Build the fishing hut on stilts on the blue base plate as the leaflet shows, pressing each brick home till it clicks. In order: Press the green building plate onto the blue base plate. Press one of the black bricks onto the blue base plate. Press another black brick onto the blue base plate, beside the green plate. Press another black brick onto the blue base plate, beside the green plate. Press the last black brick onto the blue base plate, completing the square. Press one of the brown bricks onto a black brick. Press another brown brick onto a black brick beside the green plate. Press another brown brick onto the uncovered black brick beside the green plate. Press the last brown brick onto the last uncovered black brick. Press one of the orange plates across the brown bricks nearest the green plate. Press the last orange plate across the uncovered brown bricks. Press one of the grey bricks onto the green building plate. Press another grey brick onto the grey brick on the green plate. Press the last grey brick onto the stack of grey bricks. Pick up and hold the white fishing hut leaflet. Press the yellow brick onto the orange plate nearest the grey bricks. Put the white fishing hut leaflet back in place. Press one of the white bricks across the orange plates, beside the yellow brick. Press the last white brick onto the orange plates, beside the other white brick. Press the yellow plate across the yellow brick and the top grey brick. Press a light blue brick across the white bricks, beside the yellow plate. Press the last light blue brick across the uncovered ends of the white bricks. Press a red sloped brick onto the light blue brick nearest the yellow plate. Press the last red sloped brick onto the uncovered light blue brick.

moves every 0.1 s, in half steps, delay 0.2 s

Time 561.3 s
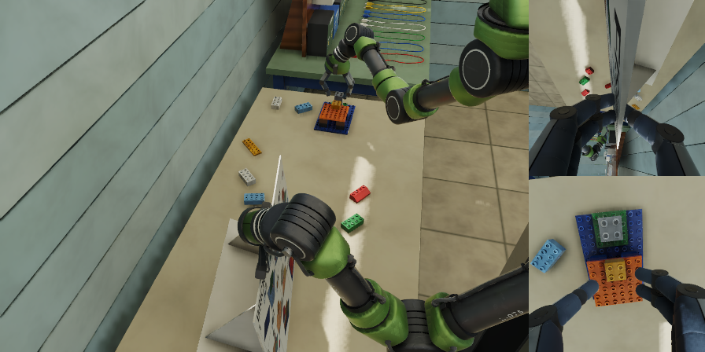C543 R558718600505600498595494470045t500468645i512530646m488531646e597676514 L499665390508582557402497519000t500507645i512491646m488494646e564689347

L499570536500504498500
L466568516498504486500
L434552511496502476500
L416534511494502470500
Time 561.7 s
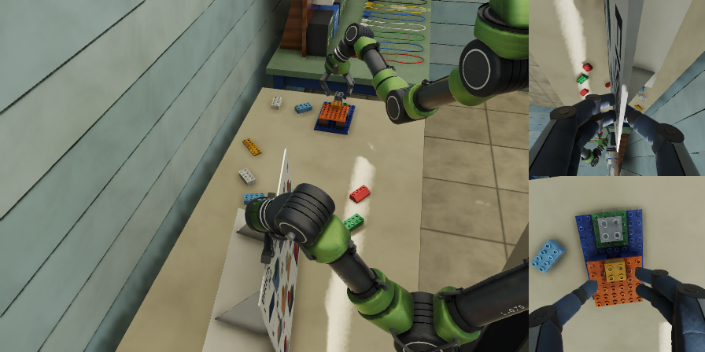C543 R559718600505600498595495470045t500468645i512530646m488531646e597676514 L499675400512582556402500521000t500507645i512491646m488495646e569691350

L416528513494500470500
L428526511494500472500
L440524509494500476500
L452522505496500482500
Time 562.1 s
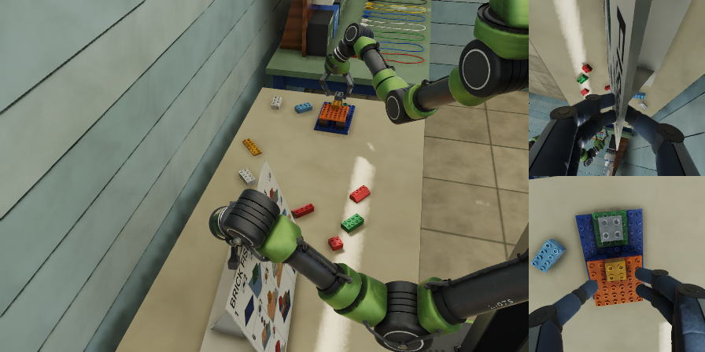C543 R558718600505600498595494470045t500468645i512530646m488531646e597676514 L485681402528580553404519522000t500507645i512491646m488495646e556682352

L464520505496500486500
L474514502498500490500
L484510500498500494500
hold
